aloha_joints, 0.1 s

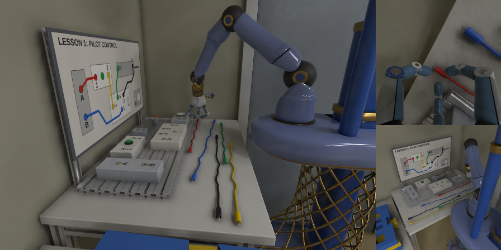R joints 17 45 -18 102 -12 25 -108, 461 -329 29, -1 -34 -94, 1 94 -34, 32, tips 0 -23 133, 20 12 133, -21 12 132. Torso joints 536. Base. Camera 375 848 378, 12 -94 -32, -99 -12 -1
[0.303, 0.792, -0.316, 1.786, -0.207, 0.430, -1.891, 0.22, 0.000, -0.023, 0.133, 0.020, 0.012, 0.133, -0.021, 0.012, 0.132, 0.536, 0.000, 0.000, 0.000]

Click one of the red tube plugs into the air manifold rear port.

[0.305, 0.825, -0.313, 1.780, -0.205, 0.401, -1.877, 0.18, 0.000, -0.024, 0.132, 0.019, 0.011, 0.132, -0.020, 0.011, 0.131, 0.536, 0.000, 0.000, 0.000]
